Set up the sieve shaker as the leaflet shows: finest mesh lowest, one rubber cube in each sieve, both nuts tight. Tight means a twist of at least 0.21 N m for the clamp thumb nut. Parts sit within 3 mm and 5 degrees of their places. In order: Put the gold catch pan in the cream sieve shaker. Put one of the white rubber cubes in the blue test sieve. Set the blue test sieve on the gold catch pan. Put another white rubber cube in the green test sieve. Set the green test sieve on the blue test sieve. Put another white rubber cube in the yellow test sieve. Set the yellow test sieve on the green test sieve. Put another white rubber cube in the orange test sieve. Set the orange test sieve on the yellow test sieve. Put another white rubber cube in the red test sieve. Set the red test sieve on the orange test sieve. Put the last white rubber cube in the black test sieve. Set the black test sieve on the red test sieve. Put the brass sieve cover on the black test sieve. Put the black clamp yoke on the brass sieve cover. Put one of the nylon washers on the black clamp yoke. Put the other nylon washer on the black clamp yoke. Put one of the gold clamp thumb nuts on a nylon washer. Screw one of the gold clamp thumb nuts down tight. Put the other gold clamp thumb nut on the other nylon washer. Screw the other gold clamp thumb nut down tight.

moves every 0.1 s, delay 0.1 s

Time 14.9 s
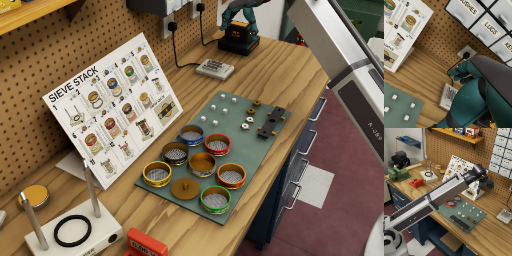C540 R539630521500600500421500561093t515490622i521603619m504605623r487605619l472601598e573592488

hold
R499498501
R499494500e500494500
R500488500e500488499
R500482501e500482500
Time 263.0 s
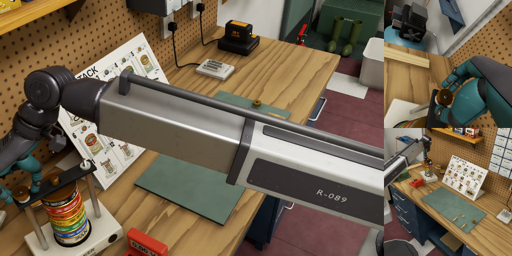C540 R419640368501600501413501450033t515523622i524571623m506571622r492530573l482531565e464594378

R500499501498489500500t500505500
R501499501498503499500t500505500m500496500
R500499501499510499500t500499500i500497500m500497500
R500500501500529500500m500501500
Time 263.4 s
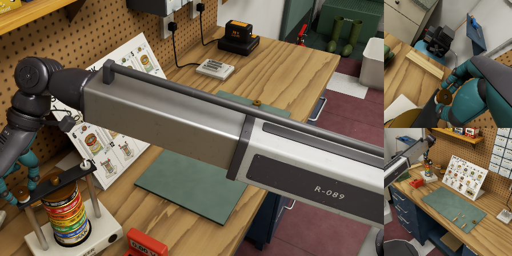C540 R419640369500600500431500427026t515527622i524568623m506567623r492532578l482532570e458594384

R500500501501549500500i500497500m500501500
R501499501501560500500t501507499i500501500m500499500r500499499
R500499501501562500500t501511498i499499500m500495499r500499496l501500498
R500499501501561501500t501514496i499496499m500493498l501499496
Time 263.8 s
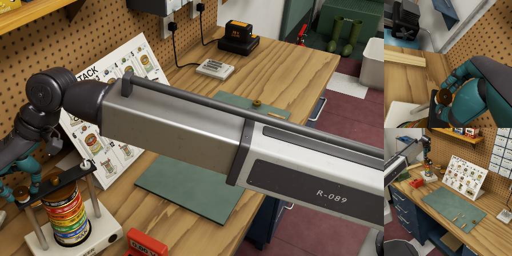C540 R418640369502600499400501490026t515527622i524567623m506567623r492531578l482532570e469594367

R500500501501562501500r500499496l502499496
R499500501502562500500t503512497i499493499m500493498r500499496l502499496
R499499501502562499500r500499496l502500496
R499499502502562500500i499494499r500499496l501499496
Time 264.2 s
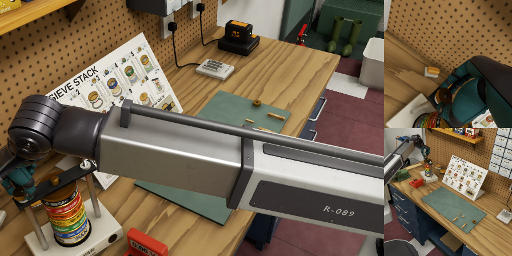C540 R419640369501600498422502563023t513529622i524567623m506566623r492530574l483531565e466594352

R499499502502562500500t503513496r500499496l501499496
R500499502501563499500r500499496l500499496
R500499502501558498500t503511497i499497499m500496499l500500498
R500499502501535498500t501504500i500499500m500499500r500500501l500500501
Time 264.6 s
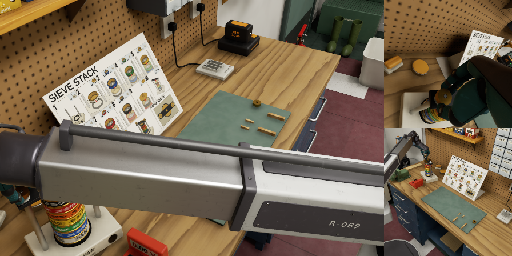C540 R419640369499600498501502600023t514528622i524566623m506565623r492529570l484530560e447594341

R500499502501511499500t500499500i500501500m500501500r500501503
R500499502500497499500l500500502
R500500502500490499500t501500499i500501500m500501499
R499500502500471500500t501500500i500501500m500501500
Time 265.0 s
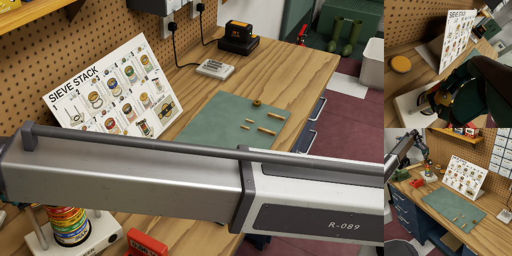C540 R419640369500600499527501596026t513525623i524567623m507566623r492530571l484530561e440594341

R500500501499451500500t501498500i500503500m500503500
R501500501499441500500t500497500i500503500m500503500
R501499501499438501500m500503500
R500499500499437502500t500499500m500502500r500500502l500501504
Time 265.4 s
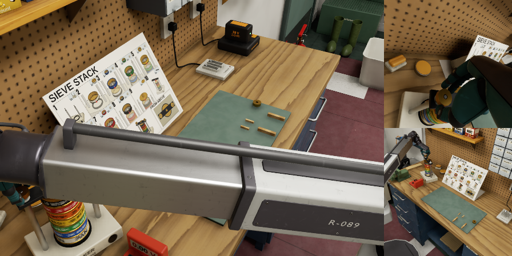C540 R418640369502600499470502595031t514523622i524569623m507569623r492530572l483530561e454594343

R500499500499437502500t501501500i500501500r499501504l499501507
R500500500499438502500m500501500r499501503
R500500501499439502500r499501503l499501505
R501500502498438501500r500501502l500502504
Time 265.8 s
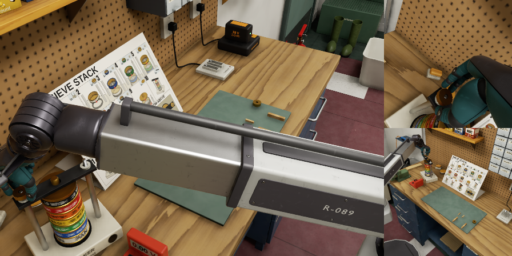C540 R418640368502600500407502536033t514523622i524571623m507571623r491531575l483531567e469594358

R501499502498438501500l500501502
R500499501498438501500t500501500l500501502
R500499501498443501500t500503500i500499500m500498500
R500499502497464500500t500506500i500496500m500495500
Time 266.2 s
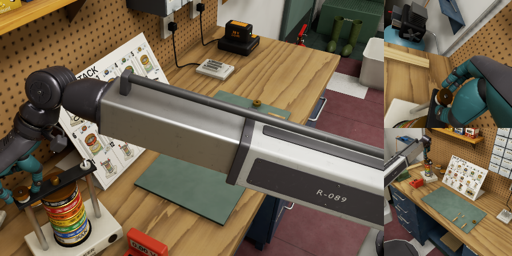C540 R419640368500600501419501442032t515524622i524571623m507571623r491532578l482532570e460594381

R500499501498488500500t500506500
Rt500502500i500496500m500496500
Rt501504499i499500500m500499500
R500499501t502509497i499499499m500497498r500499498l501500499
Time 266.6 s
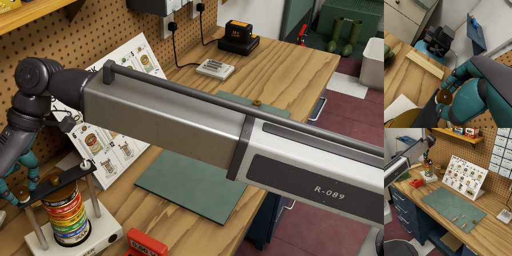C540 R419640368500600500432500426026t514527623i524567623m507567623r491532578l482532570e458594384

Rt502513496i499497499m500495498r500499496l501499496
R500499501499504500500t502513496i500496499m499494498l502499496
R500499501500522500500r500499496l502499496
R499499501500541499500r500499496l502500496
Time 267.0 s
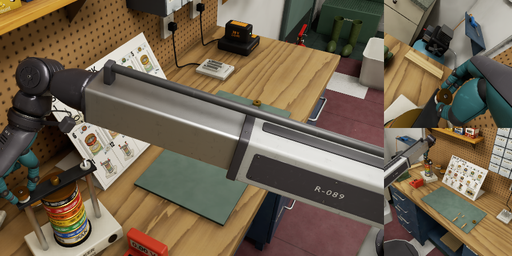C540 R418640369500600499428500431023t515528622i523566622m506566623r492531575l483531566e458594384

R500499501500551500500i499496499r500499496l501499496
R499499501501554500500t501512496r500499496l501499496
R499499501501554500500r500499496l500499496
R499499501501554500500
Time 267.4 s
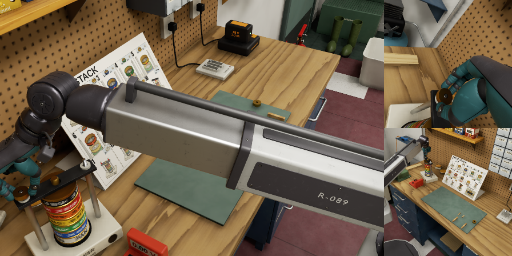C540 R418640369502600498400502505023t515528622i523566622m506566623r492529570l484530560e469595366

R500499501501555501500r500499496
R500499502502555500500
R499499502502555500500m501496498r500500496l500501499
R499499502502555499500
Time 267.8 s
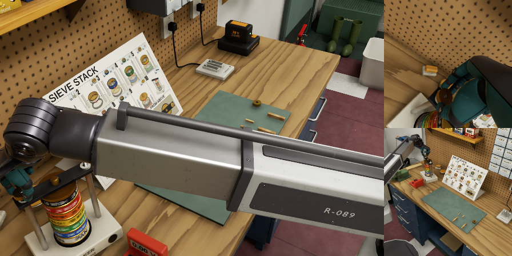C540 R418640369500600498433502574023t514528622i523566622m506566622r492529567l483530558e464594349

R500499502501555499500
R500499503501554499500r500500497l501501500
R500498503501554499500
R500498502501550499500t501509497i500497499m500497499
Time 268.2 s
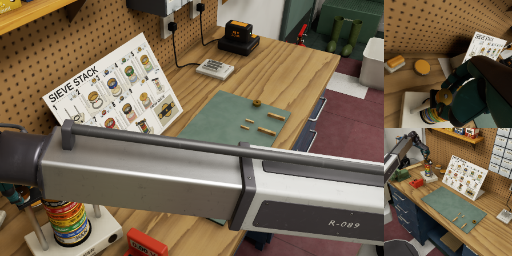C540 R418640369500600498495502600023t514528622i523566622m507566622r492529565l483531557e451594342

R500498502501531499500t500503499i500499500m500499500r499500500l500500501
R500498503501510499500t501500500i500501500m500501500r500500501
R501499502500497499500t501500500
R501499502500490499500t501500500i500502500m500501500
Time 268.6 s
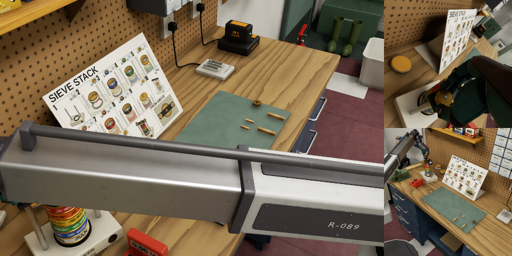C540 R418640369500600499530501596026t513526622i524566622m507567622r492529566l483531557e438594341

R500500502500471500500t501500500i500502500m500502500
R500500501499451500500
R501500501499441500500t500500499i499500500
R500499501500438501500i500499500
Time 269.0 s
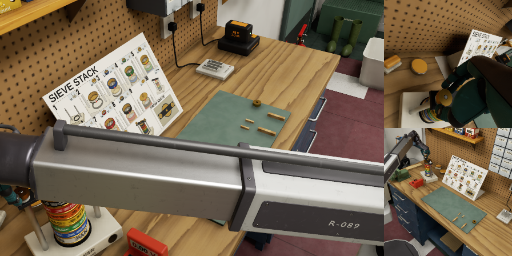C540 R418640369502600499470502595029t515525622i523568622m507569622r492529566l483531557e454594343

R500499500499438502500i500498500
R500499500499438502500
R501500501499438502500t500499500m500501500r500500502l500500502
R501500501498438502500i500501500r500500503l500499504
